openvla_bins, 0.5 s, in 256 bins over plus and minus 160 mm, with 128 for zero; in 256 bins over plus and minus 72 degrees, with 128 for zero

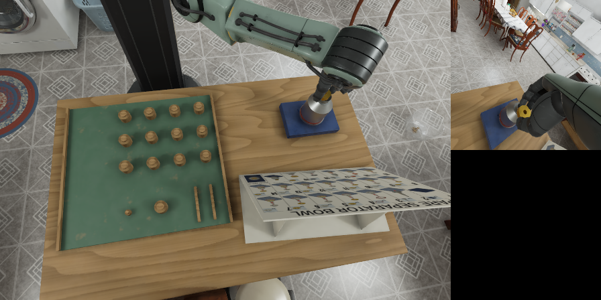R 254 -151 617, -7 35 94, 73 -62 28, 27, tips 20 33 148, 31 77 150, 9 80 150, -13 51 67. Base. Camera 707, 6 -35 -94

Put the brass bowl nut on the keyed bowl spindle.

150 117 141 128 123 112 27 128 128 128 128 128 128 128 128 128 128 128 128 128 128 128
